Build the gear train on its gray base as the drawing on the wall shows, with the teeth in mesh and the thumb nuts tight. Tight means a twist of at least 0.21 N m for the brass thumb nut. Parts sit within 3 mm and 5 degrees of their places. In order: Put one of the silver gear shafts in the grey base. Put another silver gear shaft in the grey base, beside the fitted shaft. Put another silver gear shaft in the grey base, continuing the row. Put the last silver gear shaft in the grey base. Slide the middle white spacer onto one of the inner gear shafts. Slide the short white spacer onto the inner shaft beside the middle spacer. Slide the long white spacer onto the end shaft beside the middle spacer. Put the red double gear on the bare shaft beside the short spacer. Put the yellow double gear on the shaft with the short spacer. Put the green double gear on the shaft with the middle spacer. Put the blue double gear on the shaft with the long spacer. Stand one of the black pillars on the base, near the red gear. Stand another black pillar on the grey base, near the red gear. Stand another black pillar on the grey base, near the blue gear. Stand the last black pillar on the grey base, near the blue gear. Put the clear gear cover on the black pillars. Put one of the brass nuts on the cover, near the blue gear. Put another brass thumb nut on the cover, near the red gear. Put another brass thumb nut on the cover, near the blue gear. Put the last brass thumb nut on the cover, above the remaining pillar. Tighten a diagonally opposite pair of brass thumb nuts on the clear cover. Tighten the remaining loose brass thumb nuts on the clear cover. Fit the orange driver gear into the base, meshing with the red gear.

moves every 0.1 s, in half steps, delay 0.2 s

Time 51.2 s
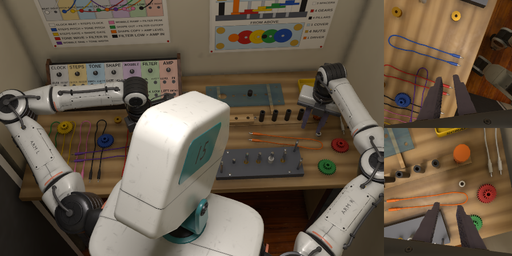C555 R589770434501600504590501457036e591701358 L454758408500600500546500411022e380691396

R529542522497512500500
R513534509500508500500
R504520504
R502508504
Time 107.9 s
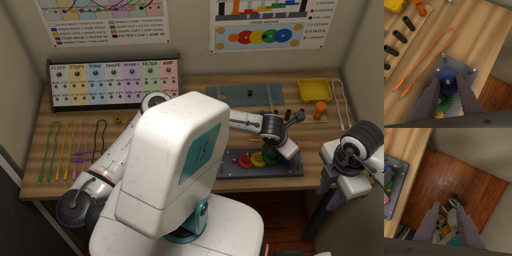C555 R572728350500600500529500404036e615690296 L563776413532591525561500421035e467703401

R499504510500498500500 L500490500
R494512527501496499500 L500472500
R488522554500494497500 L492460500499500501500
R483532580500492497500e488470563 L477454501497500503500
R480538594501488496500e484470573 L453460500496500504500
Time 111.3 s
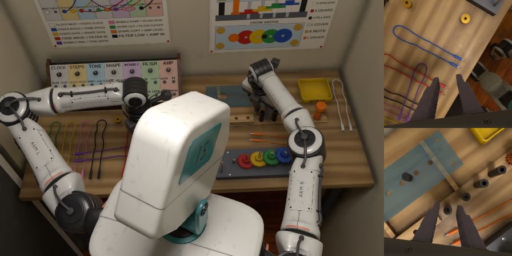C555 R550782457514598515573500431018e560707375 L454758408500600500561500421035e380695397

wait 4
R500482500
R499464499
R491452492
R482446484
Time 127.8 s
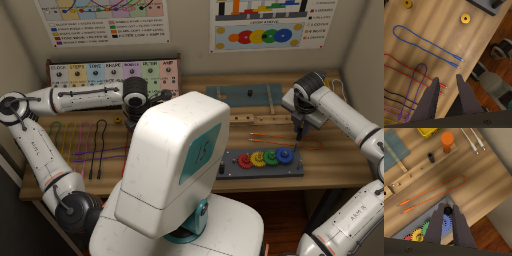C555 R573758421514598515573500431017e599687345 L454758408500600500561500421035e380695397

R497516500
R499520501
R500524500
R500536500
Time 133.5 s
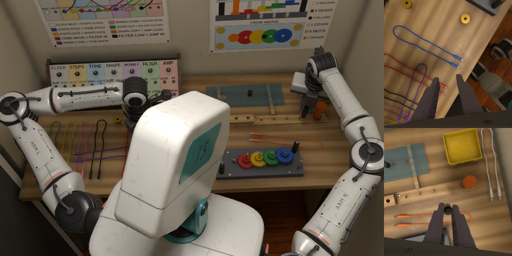C555 R580759440506598521596500472016e594692353 L454758408500600500561500421035e380694397

R481486397496472502500
R480488399496474502500
R481496403497478500500
R483502416499482501500e529504440
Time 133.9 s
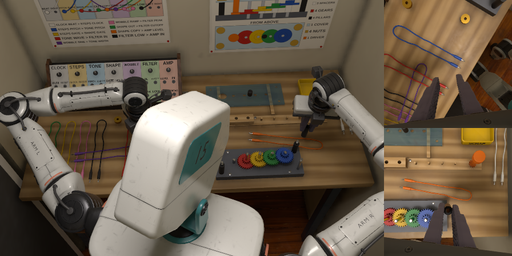C555 R576756417502598521600499493016e607691335 L454758408500600500561500421035e380694397

R490512444497488503500e517504461
R493518472497494500500
R497514492
R500506497499498501500
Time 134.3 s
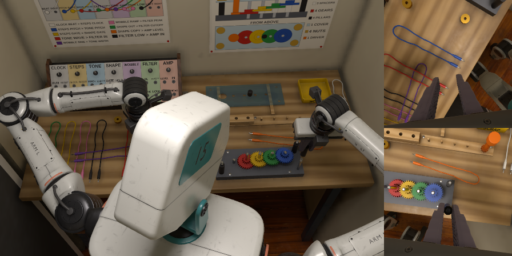C555 R573757404500598521600500503016e611692325 L454758408500600500562500421035e380694397

hold
R500500500500500500500
hold
hold
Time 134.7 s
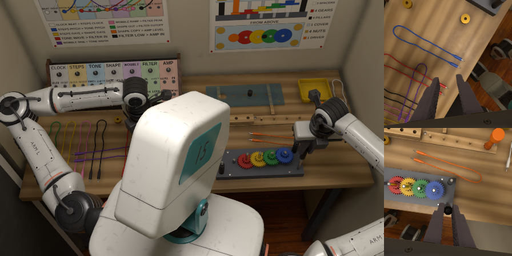C555 R573758404499598520600500503016e611692325 L454758408500600500561500421035e380694397

R501508501
R503516503
R501520501
R500524500
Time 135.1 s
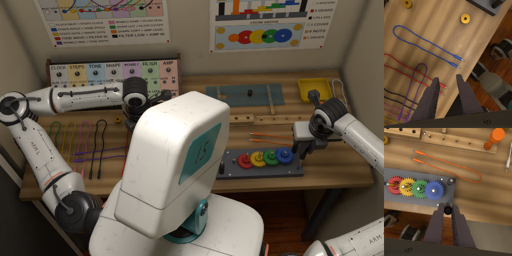C555 R573760404499598520600500503016e611693325 L454758408500600500561500421035e380694397

R500536500
R500548500
R500554500
R500554500
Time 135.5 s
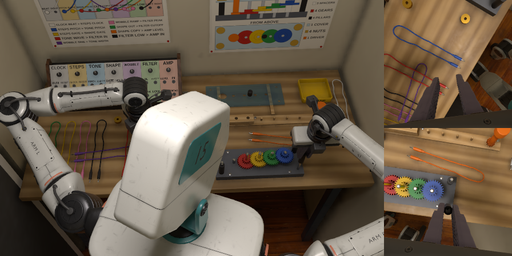C555 R574768404499598520600500503016e612696326 L454758408500600500561500421035e380694397

R500540500
R500524500
R500510500
hold
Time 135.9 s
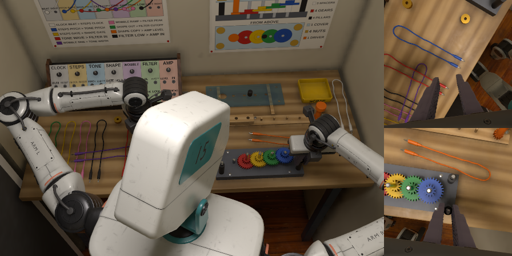C555 R574777404499598520600500503016e612699327 L454758408500600500561500421035e380694397

R500500500
hold
R500500500500500500511
hold
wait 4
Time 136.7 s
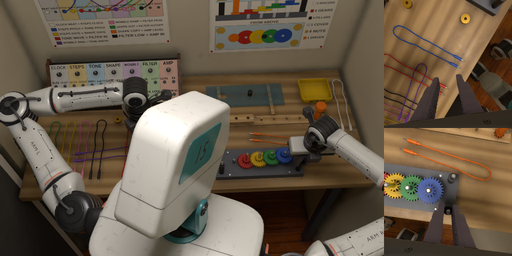C555 R574777404499598520600500503027e612699327 L454758408500600500561500421035e380694397

R500498500 L503500500
R500482500 L518500495
R500462500e498482496 L538500489
R501436499497500500500e496468496 L566500479
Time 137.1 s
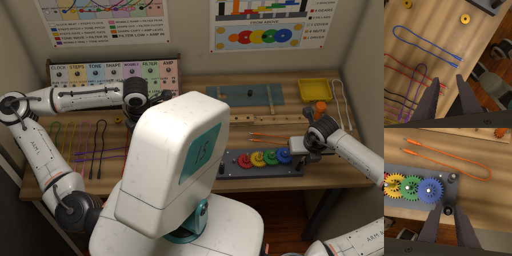C555 R573776404499598520600500503027e612699327 L456758408500600500561500421035e381694398

R501414499494500500500 L587500472
R500404497490500499500 L597500470
R500402497484500499500 L597498470
R500402497482500499500 L590500472e591482523
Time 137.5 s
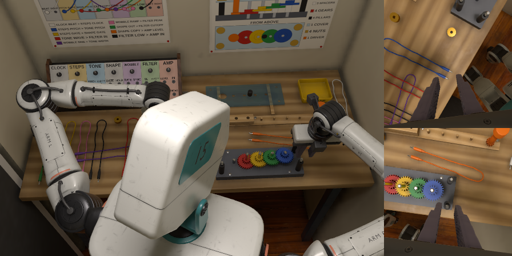C555 R574758404500599517600500503027e611692327 L473758402500600500562500421035e398690406

R500402494482500499500 L578500475e581484513
R500410494484500499500 L555500483e557492507
R498424496487500499500 L534500490
R499446499 L515500495
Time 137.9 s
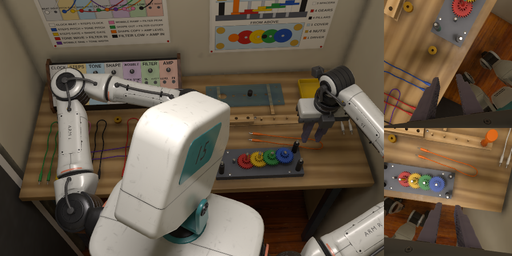C555 R574736403500600504600500503027e605682333 L490758397499600500561501421035e417687410

R500468500496500499500 L504500498
R501486499
hold
hold
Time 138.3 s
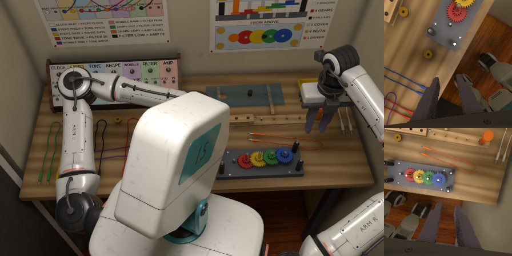C555 R574728402500600499600500503027e601679336 L492758396500600500562500421035e418687410

B499500499
B491500495
R500500500 B476500486
B461501478
R500496492 L500496494 B452501473
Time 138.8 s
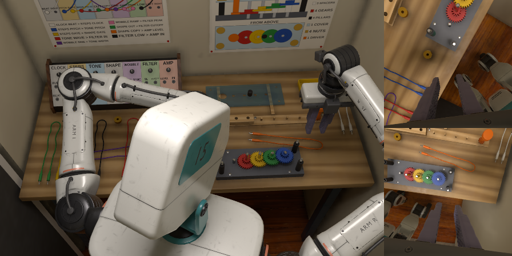C555 R574728400500600499600500502027e601679329 L493758394500600500561500420035e419687406

B451501472
B456501475
B468501482
R499500504 B485500491
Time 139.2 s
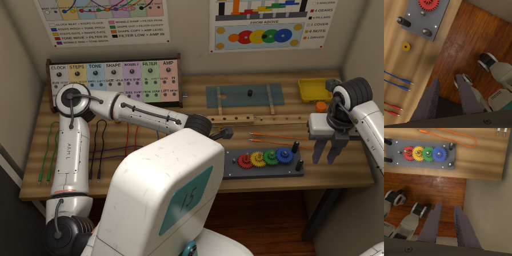C555 R574728371500600500600500494027e595679299 L493758372500600500554500416035e420687391

B498500504
B502500520
L499502501 B501500537
R496498499 L494498497 B499500550
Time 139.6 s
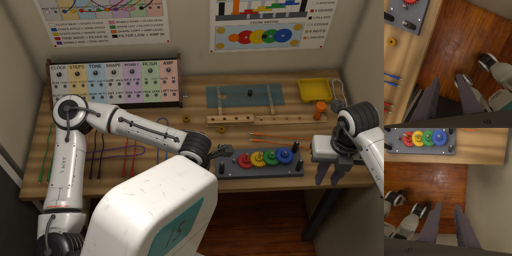C555 R573728364500600500600500493027e593679296 L491758367500600500553500415035e418687387

B498500559
R499500501 B498500564
R499500501 B498500563
B498500556
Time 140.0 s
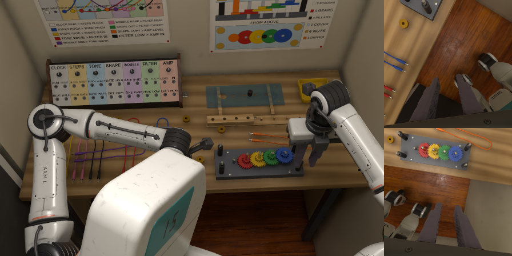C555 R557728380500600500600500509027e588679318 L476758369500600500566500425035e399687376

B498500545
B499500531
R504500498 B500500514
L503500500 B506500502
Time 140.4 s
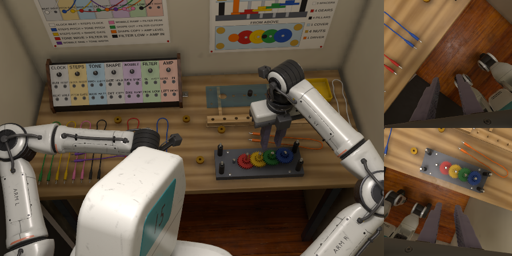C555 R539728392501600499597500525027e580679334 L461758368500600500577500436035e385687364

R504500498 B518500496
L502502504 B533500494
B545500493
B553500492
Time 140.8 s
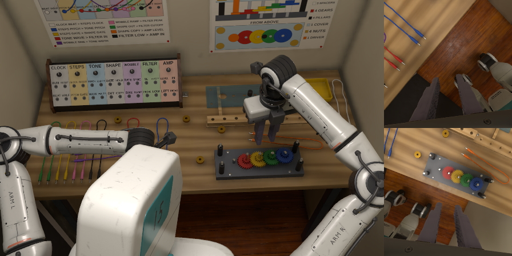C555 R539727397500600500597500526027e582679341 L461758373500600501578500437035e386687372

B557500492
B557499492
B552499492
B543500493
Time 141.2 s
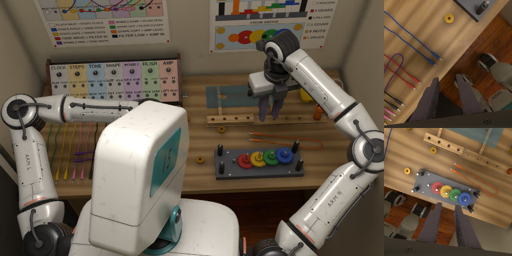C555 R544728420500600500597500523027e585679363 L466758397500600500576500435035e391687399

B531500495
B517500497
hold
hold
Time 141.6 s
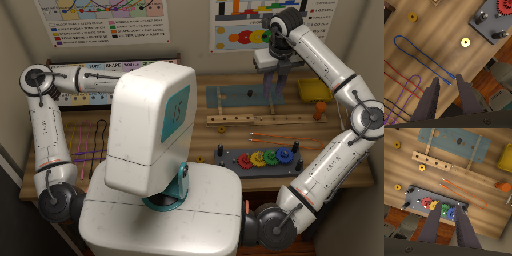C555 R548728436500600499598500521027e588679376 L469758415500600500575500434035e394687415

hold
hold
hold
hold
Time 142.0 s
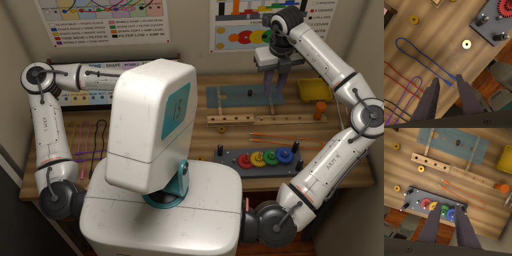C555 R548728436500600500598500521027e588679375 L469758415500600500575500434035e394687415

R500500500
hold
hold
hold
R498516514501502501500
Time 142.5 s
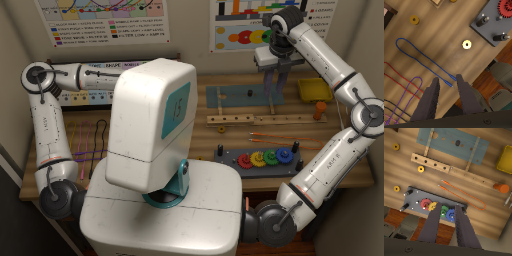C555 R548728436500600500598500521027e588679375 L470758415500600500575500434035e394687415

R494534533503504500509
R492556555506508500500
R488572571509510503500
R488580577510512501500
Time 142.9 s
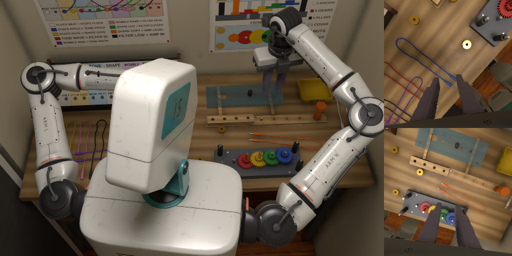C555 R548733441500600501598500519027e586682379 L470758415500600500575500434035e394687415

R490580578513514501500
R487578578513514501500
R488580580513514501500e467530535
R488580580513512501500
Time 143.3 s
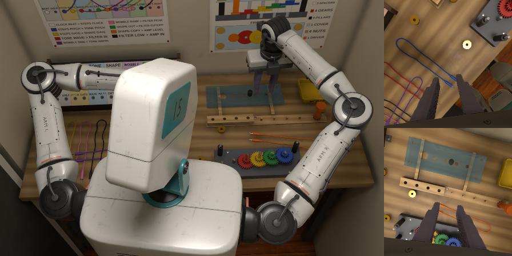C555 R545751458500600508600500509036e580690388 L470758415500600500575500434035e394687415

R487578578513512501500
R488574574511512500500
R491566565511510500500
R494550547508506500500
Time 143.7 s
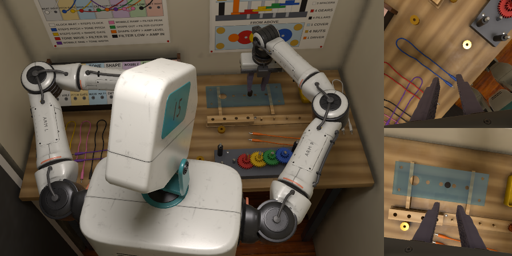C555 R542768475500599516600500500036e570699397 L470758415500600500575500434035e394687415

R497532527
R499514513503502500500
hold
hold
